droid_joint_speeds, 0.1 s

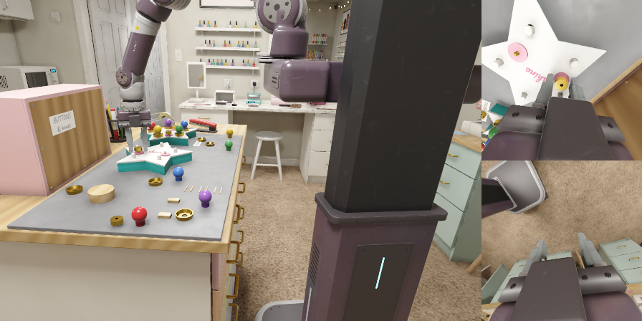R joints 13 22 34 113 0 11 -90, 349 -257 178, 0 0 -100, 98 -22 0, 63. L joints 65 57 31 64 0 28 128, 254 597 65, 0 0 -100, -23 97 0, 33. Torso joints 869. Base. Camera -646 351 348, 93 -10 -35, -10 -100 2

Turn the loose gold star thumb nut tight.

[0.00, 0.00, 0.00, 0.00, 0.00, 0.00, 0.00, 0.33, 0.00, 0.00, -0.01, 0.00, 0.00, 0.02, 0.03, 0.64, 0.000, 0.000, 0.000, 0.00]
